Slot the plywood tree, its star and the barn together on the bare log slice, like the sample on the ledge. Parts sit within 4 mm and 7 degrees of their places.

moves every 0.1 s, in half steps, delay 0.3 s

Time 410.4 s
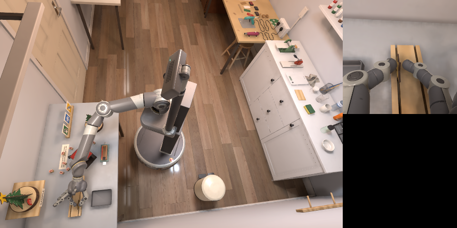C563 R387854248497560420400492499006t500483676i530625657m500513678r470624657e422784392

Rt500503499m500493497
Rt500510495i500497503m500482491r500495504
Rt500517491i500493506m500472484r500493506
Rt500518490i500491508m500471483r500493506
R500496500t500519491i500492507m500470483r500492506
R500478500i500492506r500492506
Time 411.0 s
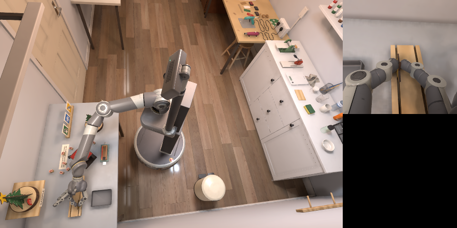C563 R387854248497560420400492499000t500487676i530623658m500509678r470622659e422784392

R502456501t500518492i500492506r500492506
R501430506i500494504r500492505
R503412512i500495504r500492505
R503404525i500497502r500492505e493436535
R507404540i500498501r500492504
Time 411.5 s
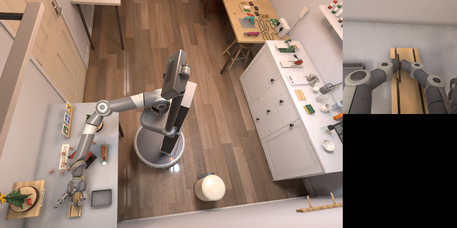C563 R387850248496560420400492499000t500488675i530612667m500508678r470612667e421781393

R511414558
R517426573
R519444587i500504497r500495502
R520458596e506470598
R521470601e511480604
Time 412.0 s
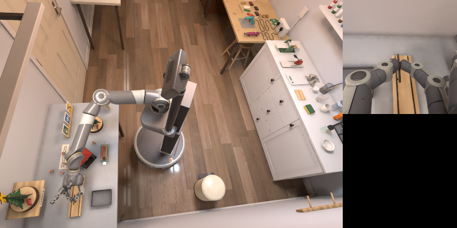C563 R389823259496560420400492499000t500488675i530603674m500508678r470599674e420758409

R520478603
R521480601
R520482603
R516482605
R513482605e536516605
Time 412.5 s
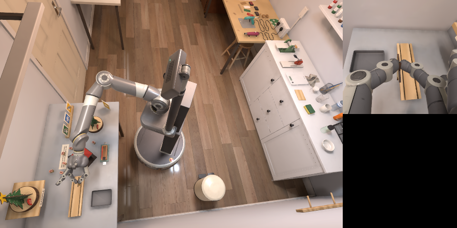C563 R394813286496560420400492499000t500488675i530601674m500508678r470595676e425748436

R509480604501496498500
R505482606
R502482607
R497480606498498499500
R493480605e554534578
